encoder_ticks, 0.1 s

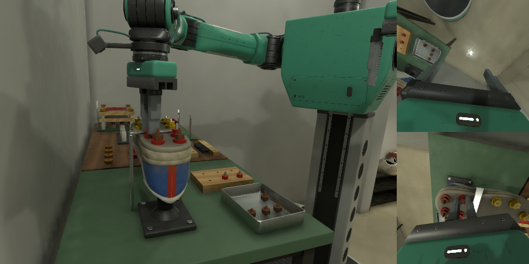R joints 95 17 -99 62 -82 85 50, 741 -100 192, 0 0 -100, -9 -100 0, 15. L joints 116 57 -103 121 107 -91 63, 474 253 295, -1 0 -100, 0 100 0, 110. Torso joints 636. Camera 1001 299 286, -68 -70 -21, -72 69 4
3133,2236,916,2751,1115,3017,2614,15,3366,2691,882,3427,3263,1015,2767,110,636

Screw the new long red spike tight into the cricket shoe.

3146,2237,894,2757,1135,3002,2962,0,3366,2691,882,3427,3264,1014,2767,110,636
